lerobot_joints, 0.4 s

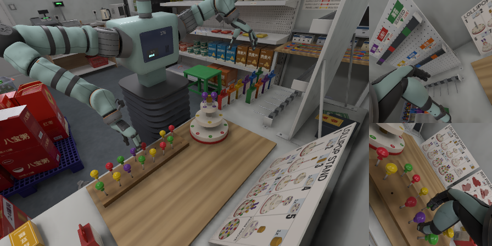R joints 90 105 -127 136 30 -35 84, 333 -360 118, -4 -6 -100, 97 23 -5, 40, tips 12 12 105, 18 65 106, 3 66 105. L joints 111 74 -84 130 117 -115 146, 420 201 357, 0 0 -100, -87 -50 0, 81, tips 13 10 103, 18 -89 104, 3 -90 105. Torso joints 294. Base. Camera 838 -525 577, -60 52 -61, 69 72 -7
{"right_j1.pos": 89.5, "right_j2.pos": 104.7, "right_j3.pos": -127.4, "right_j4.pos": 135.7, "right_j5.pos": 30.2, "right_j6.pos": -35.3, "right_j7.pos": 84.2, "right_grip.pos": 50, "right_thumb_x.pos": 12.4, "right_thumb_y.pos": 12.5, "right_thumb_z.pos": 104.5, "right_index_x.pos": 18.0, "right_index_y.pos": 65.3, "right_index_z.pos": 105.8, "right_middle_x.pos": 3.5, "right_middle_y.pos": 65.8, "right_middle_z.pos": 104.9, "left_j1.pos": 111.3, "left_j2.pos": 73.7, "left_j3.pos": -84.2, "left_j4.pos": 130.1, "left_j5.pos": 117.4, "left_j6.pos": -115.0, "left_j7.pos": 146.4, "left_grip.pos": 100, "left_thumb_x.pos": 12.7, "left_thumb_y.pos": 10.3, "left_thumb_z.pos": 103.3, "left_index_x.pos": 17.8, "left_index_y.pos": -89.0, "left_index_z.pos": 104.3, "left_middle_x.pos": 3.4, "left_middle_y.pos": -89.5, "left_middle_z.pos": 105.2, "t1.pos": 294.5, "forward.pos": 0.0, "left.pos": 0.0, "turn_left.pos": 0.0}

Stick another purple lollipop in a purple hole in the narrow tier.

{"right_j1.pos": 83.2, "right_j2.pos": 101.8, "right_j3.pos": -126.0, "right_j4.pos": 133.8, "right_j5.pos": 17.9, "right_j6.pos": -34.5, "right_j7.pos": 94.6, "right_grip.pos": 33, "right_thumb_x.pos": 12.5, "right_thumb_y.pos": 20.4, "right_thumb_z.pos": 104.6, "right_index_x.pos": 18.0, "right_index_y.pos": 57.1, "right_index_z.pos": 105.1, "right_middle_x.pos": 3.5, "right_middle_y.pos": 58.4, "right_middle_z.pos": 105.0, "left_j1.pos": 111.3, "left_j2.pos": 73.7, "left_j3.pos": -84.2, "left_j4.pos": 130.1, "left_j5.pos": 117.4, "left_j6.pos": -115.0, "left_j7.pos": 146.4, "left_grip.pos": 100, "left_thumb_x.pos": 12.7, "left_thumb_y.pos": 10.3, "left_thumb_z.pos": 103.3, "left_index_x.pos": 17.8, "left_index_y.pos": -89.0, "left_index_z.pos": 104.3, "left_middle_x.pos": 3.4, "left_middle_y.pos": -89.5, "left_middle_z.pos": 105.2, "t1.pos": 294.5, "forward.pos": 0.0, "left.pos": 0.0, "turn_left.pos": 0.0}
